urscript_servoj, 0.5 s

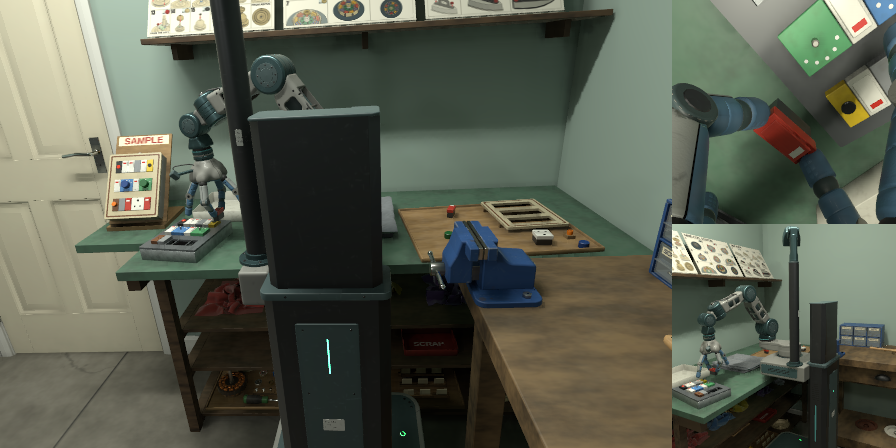R joints 0 -79 30 93 1 62 82, 307 392 115, -1 -8 -100, 100 -7 0, 38, tips 0 -27 157, 97 0 156, 0 30 157, -97 0 156. Torso joints 580. Base. Camera -894 -99 539, 92 10 -37, 8 -100 -6
servoj([0.0063, -1.3860, 0.5235, 1.6196, 0.0217, 1.0812, 1.4285])
rq_move(194)
set_thumb([0.000, -0.027, 0.157])
set_index([0.097, 0.000, 0.156])
set_middle([0.000, 0.030, 0.157])
set_ring([-0.097, 0.000, 0.156])
set_torso([0.580])
set_base([0.000, 0.000, 0.0000])

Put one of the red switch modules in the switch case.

servoj([-0.2947, -1.2356, 0.7255, 1.2967, -0.0178, 1.1918, 1.6844])
rq_move(217)
set_thumb([0.000, -0.007, 0.147])
set_middle([0.000, -0.002, 0.139])
set_torso([0.579])
